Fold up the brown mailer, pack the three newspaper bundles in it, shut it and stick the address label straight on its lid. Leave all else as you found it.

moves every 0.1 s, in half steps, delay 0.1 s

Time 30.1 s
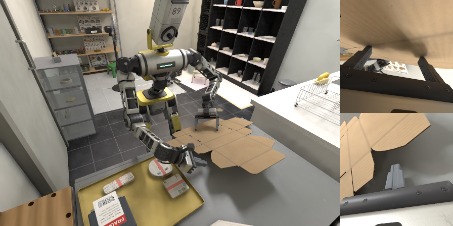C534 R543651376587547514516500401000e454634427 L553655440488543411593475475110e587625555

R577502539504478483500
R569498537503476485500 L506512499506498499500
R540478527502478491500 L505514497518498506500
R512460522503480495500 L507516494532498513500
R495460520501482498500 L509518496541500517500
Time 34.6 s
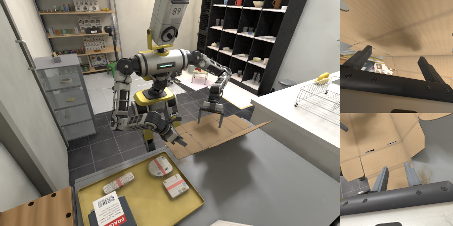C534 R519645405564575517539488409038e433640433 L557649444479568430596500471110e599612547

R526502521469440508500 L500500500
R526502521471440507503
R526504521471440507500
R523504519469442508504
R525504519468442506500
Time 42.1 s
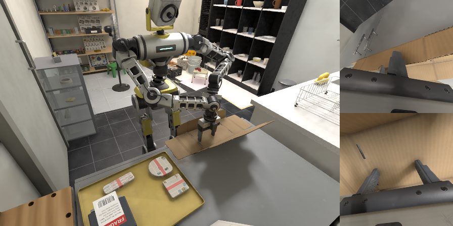C534 R552657426500600500586500550084e480598430 L559646464489588454597499476000e599586552

L520508532519454535500
L524508529519452536500
L523508527521452536500
L523506527521454536500
L530508532521460534500
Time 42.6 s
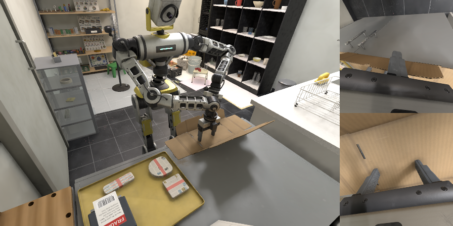C534 R552657426500600500586500550084e480598430 L561649474480590462596526513000e601576557

L542512535523470534500
L558516537527488533500
L574516540526504531500
L557510531518508524500
L524504515507506513500
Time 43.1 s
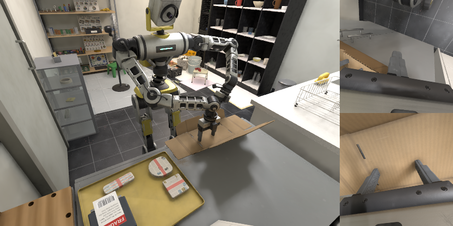C534 R552657426500600500586500550084e480598430 L576652485459588478576547545000e602566558

hold
hold
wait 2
L501502498
hold
L503504497
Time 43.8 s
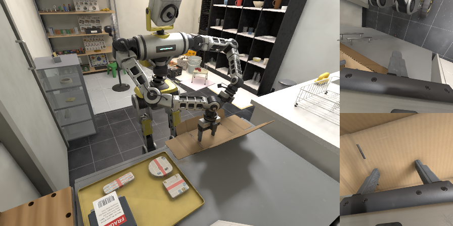C534 R552657426500600500586500550084e480598430 L578653487453586482575550544000e602567558

hold
L501502498
hold
L503500497
L510498489
L520496471
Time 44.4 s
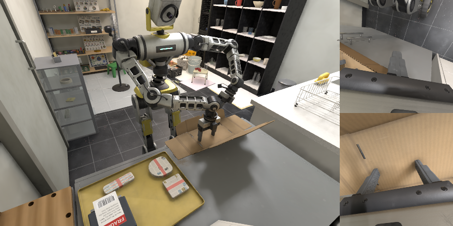C534 R552657426500600500586500550084e480598430 L579653487453587482575550544000e602568558

L539498425
L550502383502502501500
L521504384508504500500
L484504407512506499500
L459506432515506501500
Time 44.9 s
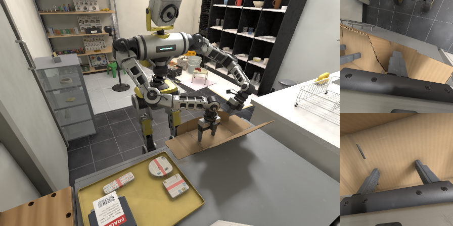C534 R552657426500600500586500550084e480598430 L585652464452587486575548544000e601588543

L447508451514508505500
L436510474511508510500
L436508491507506513500e491514480
L459506500
L493500498499498502500
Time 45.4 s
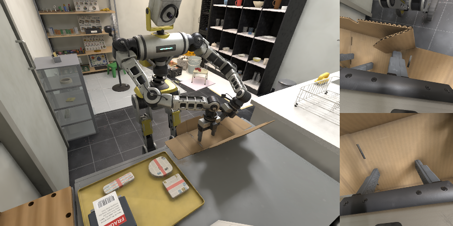C534 R552657426500600500586500550084e480598430 L570654455446584498575549544000e597597528

L539490492486490493500
L582480488474484486500
L609482500474484486500
L628490508478486487500
L647502477481484480500
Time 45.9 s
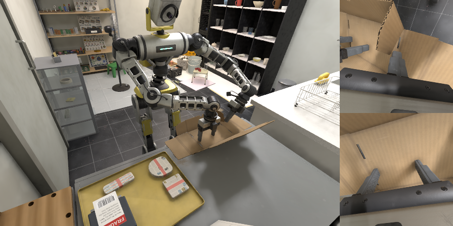C534 R552657426500600500586500550084e480598430 L585650454454587480575550544000e600592536

L654508431481484474500
L627512389480484476500
L588514369478486485500
L520512396476490512500
L462506447474496535500
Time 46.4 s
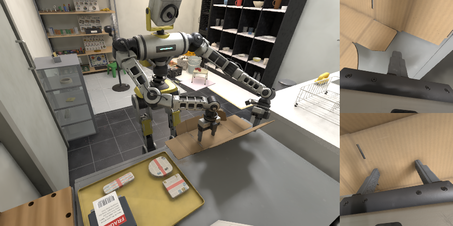C534 R552657426500600500586500550084e480598430 L620651432473585456576547545000e599594520

L433506522483502531500
L421506583496506517500e503508613
L410512586506506507500
L399526551512504497500
L402520503512504489500
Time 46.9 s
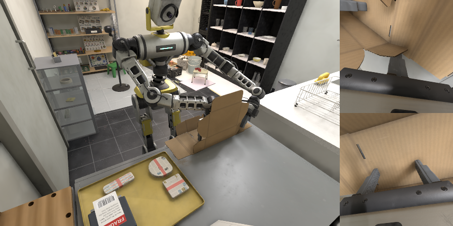C534 R552657426500600499586500550084e480598430 L604650442458575448566564539000e597596534

R501504496500500500500 L529496493499498502500
hold
hold
hold
hold
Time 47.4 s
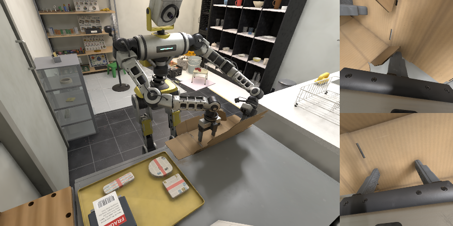C534 R552657425500600500586500550084e480598430 L602651442458575449566564540000e597596535

hold
L500502500
hold
R500506500500500500460 L498504500
R500514500500500500460 L489508505500502500500
R500522500500500500460 L477512508
L463512507504502499500
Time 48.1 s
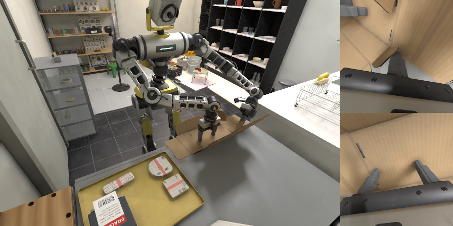C534 R552657425500600500586500551084e480598430 L601651443458575449566564540000e597596536

L451508502507502494500
R498524500500500500460 L441506486509500485500
R499524502500500500460 L439506470512500481500
R499524502500500500460 L451506450509500485500
R498524500500500500485 L466504445504500491500
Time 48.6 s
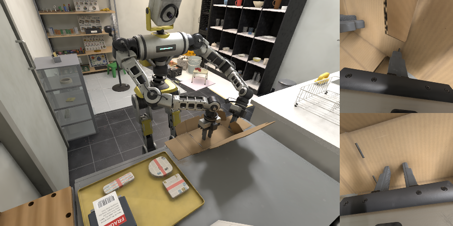C534 R552657425500600499586500551030e480597430 L589653442464581454571556542000e597597536

L483504465503500495500
L494502493
L484498520507504504500
L470496538512508507500
L464498540515510509500
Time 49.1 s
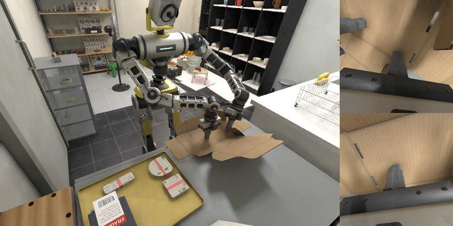C534 R552657425501600499586500551000e480598430 L581654436468585459575549545000e595599530

R494512501504502499524 L469498532513508509500
R488472501508500490500 L481500517
R476430502514498480520 L495500505502502501500
R464406503516500473500
R448414507518500471482 L498500499505502495520
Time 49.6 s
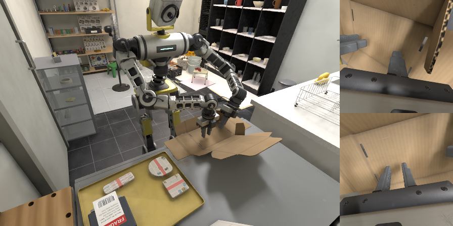C534 R550650425508600505585490551026e473599426 L574653442461586468574550545000e596598532

R431434513518500471500 L491502496523504478500
R416452520520498471489e381526486 L486500493540506459540
R409470532519498477500 L485504489542502446540
R408486545517498486500 L487508491534500446538
R409500557514496490500 L495506495519500467500
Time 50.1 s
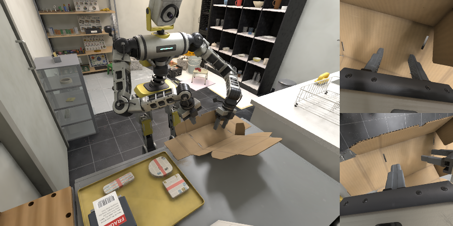C534 R530633430534592521579460547000e444606420 L572653441486599492585517550060e595599516

R412512561513496495500
R426532551512496497500
R443554535510496498500 L500500500500500500500
R459578516 L500500500
R474586504
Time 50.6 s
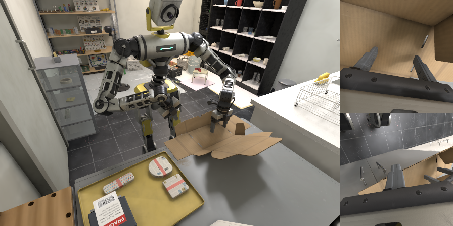C534 R510638442538587531575451545000e418610429 L571654440500600500586500551084e592600509

R489556498500500500500
R498518499
hold
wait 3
L500500502
hold
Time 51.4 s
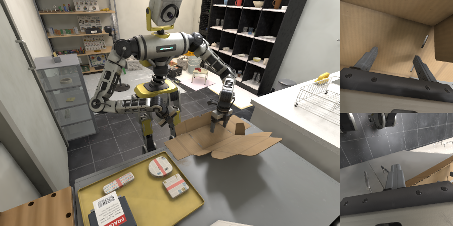C534 R506652444538586533575450544000e413611433 L571654440500600500586500551084e592600509

hold
L500502500
L497514497
R500500498 L495526495
R502504489 L495528497
R509506471 L500522498
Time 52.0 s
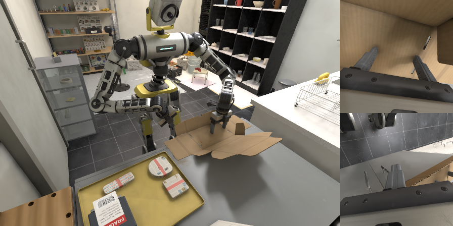C534 R506652443538586533574450545000e413611433 L571657440500600500586500551084e592601509

R545502431 L500522500
R579496400
R591492426503498505500
R584494473505496511500
R578500506509494512500
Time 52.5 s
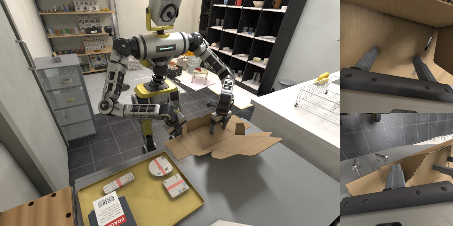C534 R520651427537587534575451544000e430611426 L570657440500600500586500551084e591601509

R570506524513492509500
R555514540513492503500
R543518549512494499500
R525514533
R507502504501502498500
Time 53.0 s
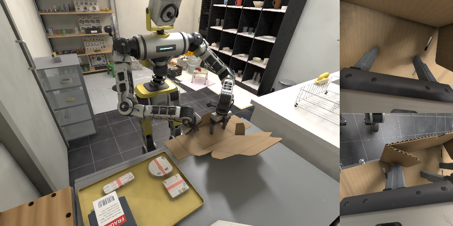C534 R536653435528584546575451545000e451611427 L570657440500600500586500551084e591601509

R486492460487510491500
R469484423474518486500
R446484404474516486500
R433490393479514489500
R450500362476514494500
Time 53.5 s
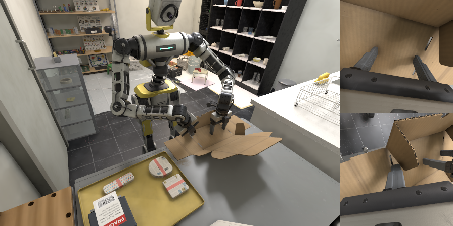C534 R530651423540587530575450544000e439610424 L570657440500600500586500551084e591601509

R483506339468514497500
R519508359474512496500
R544508393482510494500
R554508409486508493500
R557508422491506490500
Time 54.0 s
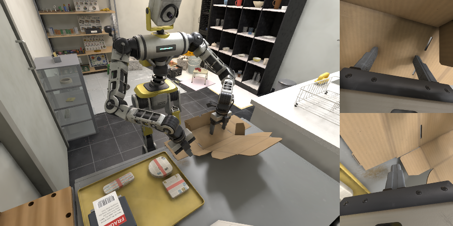C534 R528651387547588506577456546000e439605419 L570657440500600500586500551084e591601509

R562506468509504471500
R558502519525502453500
R518492564522500464500e462536528
R475478593515496486500
R470476606508494500500
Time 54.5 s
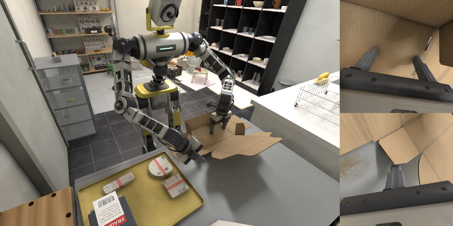C534 R540651384568572511564433538000e445607421 L570657440500600500586500551084e591601509

R500494611499494515500
R534492590491496521500
R552508578490498525500
R558522560489500523500
R562532534491500515500
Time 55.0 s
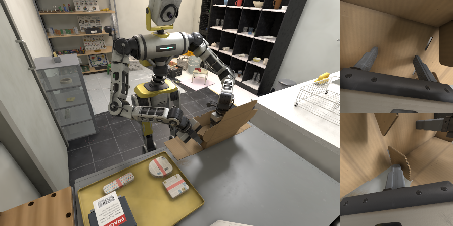C534 R541647409559580510570443542000e441611425 L570657440500600500586500551084e591601509

R555534513496500509500
R530520503
R502500508502498501500
R476478527507494504500
R468464545510492508500
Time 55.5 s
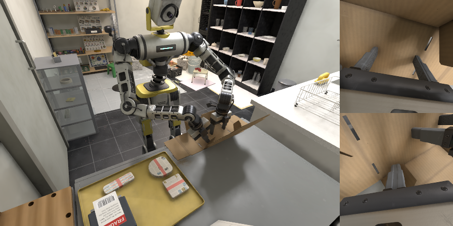C534 R551652414552585508575450544000e453611427 L570657440500600500586500551084e591601509

R480460552511492512500
R494452545511494518510 L500504500500500498491
R500430525509500527507 L501460504495500497500
R495422505505516530520 L504412507490500494492
R486444495505542528500 L506390509485500491500
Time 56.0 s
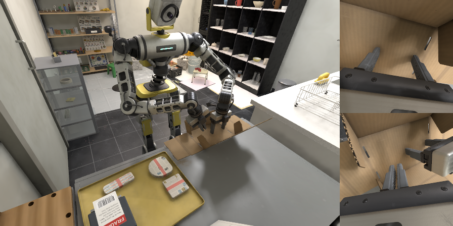C534 R546639425539590517579457543004e455607424 L570654440501600498586500551075e592600510

R480476486506562523539 L511404518483500490490
R479492482507574521500 L523432534476500485500
R478498485505578521522e512502507 L537460551464500478489
R478500485505580521500e514500507 L550486568454498472500
R478498485505580521521e513490495 L543498566457500476500
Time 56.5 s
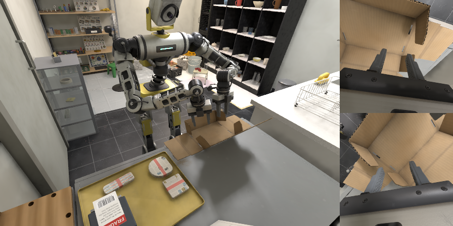C534 R542631422525596507597475496060e461605424 L574633446512597480586500551046e600592524

R476500487505580521500e506472476 L519500536476502487500
R474500486505580521522e502460465 L504500509
R473500484507580521500e504466474
R479498489504566517500e511484493
R489498497502534510500
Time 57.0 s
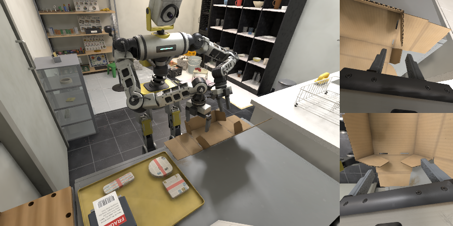C534 R535630418506600499569495428110e464598419 L581632457525587458586500551046e603583543

hold
R500502500500502500500
hold
hold
hold
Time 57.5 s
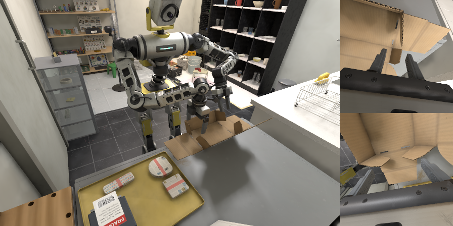C534 R533630417500600500550500414110e465598420 L581632457525587458586500551046e603583543

R503520503 L506502501500500500516
R503540505500502500500 L513504501
R501540504 L511504502
R500530502
R500518498
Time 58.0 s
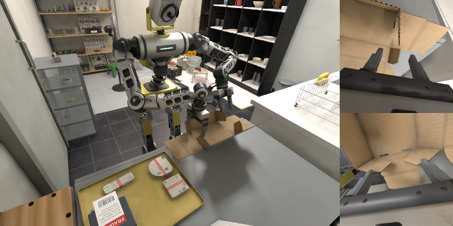C534 R533636418500600500550500413110e464600421 L583632457525587458586500551062e603582544

R498518500502500501482 L500500500
R498522500
R497522503502500501472 L501506498
R497526503 L509528487
R497524503502502501477 L515550478
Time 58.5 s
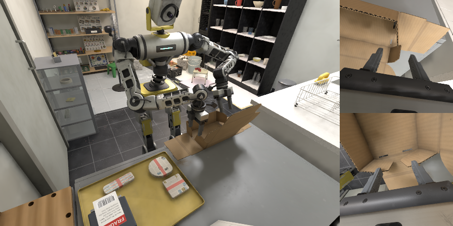C534 R533638418501600499550499413069e463601422 L583633457525587458586500551062e603582544

R497528503 L516560473
R498524500502502501481 L514558474
R499526502500504502500 L513552478e494520483
R498520500500504500487 L512546483500500500496
R500520500500504500500 L508536484
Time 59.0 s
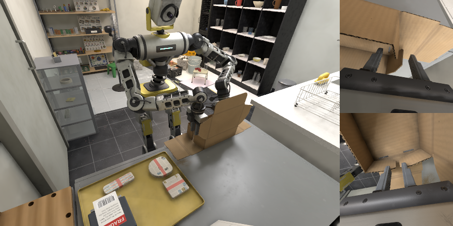C534 R533642419500600500548500412014e463602423 L587648450525587458586500551060e600589540

R500514500500506500500 L503528485500502500484
L495518489
L491510490500500500482
L487506491
L488502495500500500476
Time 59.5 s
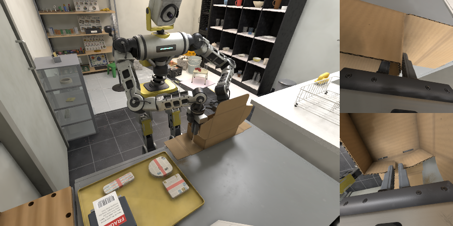C534 R533642418500600499545499411011e463603423 L587654447525587458586500550024e599594537

L491500498
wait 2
R499510502
R499494502
R494478499501498498507
R476480485500492482500e444504483
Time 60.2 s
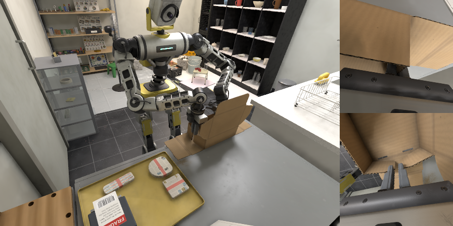C534 R533642418500600499545499411011e463603423 L585654447525587458586500550003e598595536

R458494473496486466500
R466502479496490474500
hold
hold
hold
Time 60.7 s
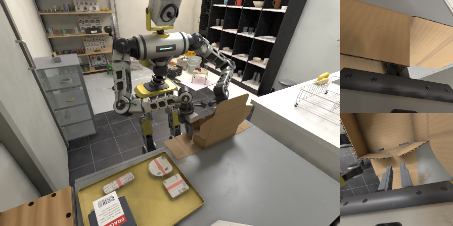C534 R527639415518598498550489414018e448605420 L585654446525587458586500550003e598595536

R498530500500500500504
R503554505500500500506
R537542524
R572516542500502500506
R576502543e574494517
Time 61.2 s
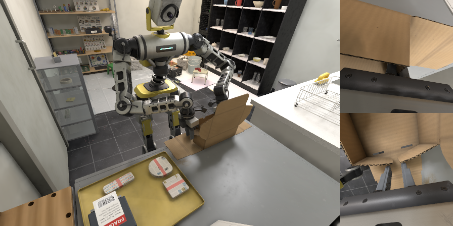C534 R530647417517598498550489414024e450608423 L585654446525587458586500550003e598595536

R562500536500500500540
R543498524500500500540
R527500516500500498540
R515500509500500498538
hold
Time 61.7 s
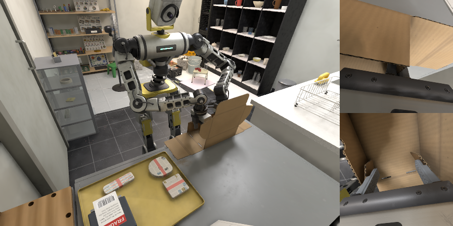C534 R545648425517599498550489414099e465606427 L585654446525587458587500550003e598595536

hold
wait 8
R500494502500500500490
R500458500
R493422498502494500490
R453434483507468502486
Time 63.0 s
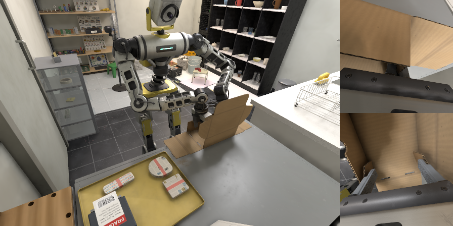C534 R545644426517599498550490414096e466606427 L585654446525587458587500550003e598595536

R410464468510442506482e428482452
R397486467505432505500e414482453
R406498478495432505500
R422514494478434501500
R437528505464438496500
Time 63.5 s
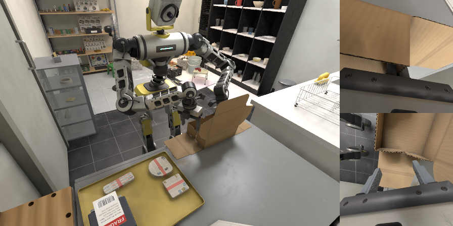C534 R525634420512599507585494447073e450601417 L585654446525587458586500550003e598595536

R448534513455440492500
R455534517452440489500
R457534519450440490500
R459536518450444490500
R462540520452450487500
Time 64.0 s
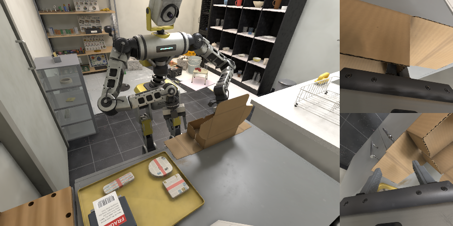C534 R512641423522595478597478503073e429601417 L585654446525587458586500550003e598595536

R462548520453458485500e422498525
R465566519458476479500e433514539
R471576517465494476500e449530552
R482552513479500482500
hold
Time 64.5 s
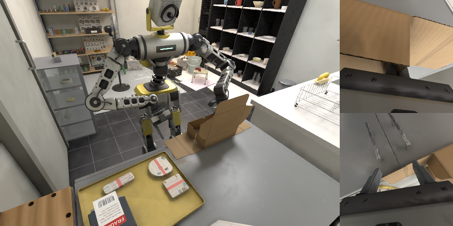C534 R501658428549572450584475548073e410604426 L585654447525587458586500550003e598595536

hold
hold
hold
hold
R501500498
hold
